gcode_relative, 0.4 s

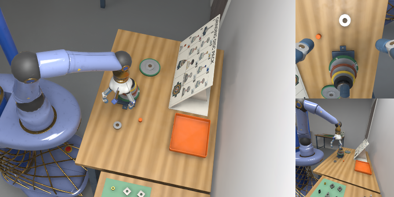R 402 111 196, -1 0 -100, -85 53 0, 103, tips 0 -60 147, 52 30 147, -51 30 147. Base. Camera 559 -595 1402, -3 52 -86, 98 19 8

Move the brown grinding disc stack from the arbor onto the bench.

G91 G1 X1.2 Y20.6 Z5.1 A-0.1 B0.0 C-16.5 S103.7
